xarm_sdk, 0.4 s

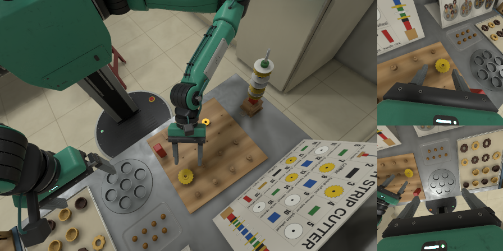R 603 -93 1047, 0 0 -100, 0 -100 0, 110. L 630 128 845, 53 -45 -72, -63 -77 3, 63. Camera 816 95 1457, -42 15 -90, 57 81 -13
right.set_servo_cartesian([603.3, -92.8, 1046.5, 179.9, 0.1, 0.0])
right.set_gripper_position(850)
left.set_servo_cartesian([630.4, 127.6, 844.8, 177.8, -44.0, -37.7])
left.set_gripper_position(491)

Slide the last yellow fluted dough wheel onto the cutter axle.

right.set_servo_cartesian([603.1, -92.4, 1046.8, 179.9, 0.2, 0.0])
left.set_servo_cartesian([634.3, 108.6, 815.5, 179.1, -47.8, -41.5])
